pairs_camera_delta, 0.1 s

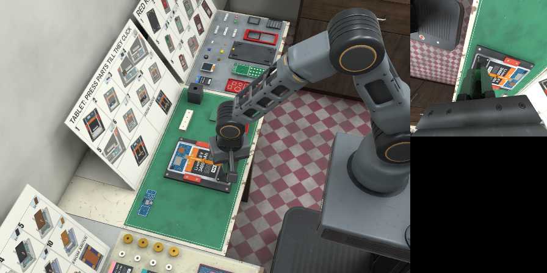R 63 75 1210, 1 60 80, -97 18 -12, 13. Base. Camera 1121, -1 -60 -80

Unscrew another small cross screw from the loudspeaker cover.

position x=+1 y=+1 z=+2 rotation rx=-0.3 ry=-16.2 rz=-21.4 grip=-6 | base forward=+0 left=+0 turn_left=+0.0
